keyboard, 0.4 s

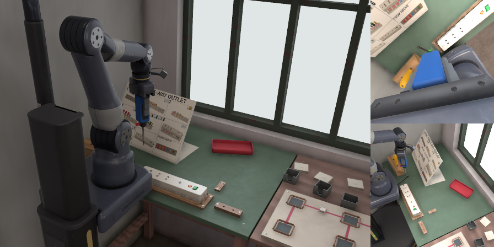R -146 600 1301, 1 100 -1, 58 -1 -81, 42. Base. Camera 882, 1 45 89, 100 -3 0

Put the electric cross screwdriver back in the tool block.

> a83 r6 w68 q10 x8
